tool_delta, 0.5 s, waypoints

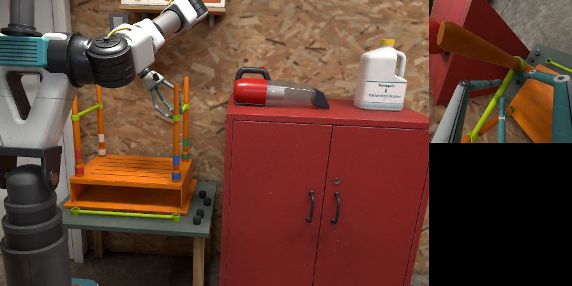R -128 299 1454, 67 74 -3, -74 67 8, 40, tips 0 -1 195, 32 22 187, -33 23 187. Base. Camera 1154, 1 28 96, 100 -3 0

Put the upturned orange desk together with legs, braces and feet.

R500512513500500500501t500509496i499495500m500494499
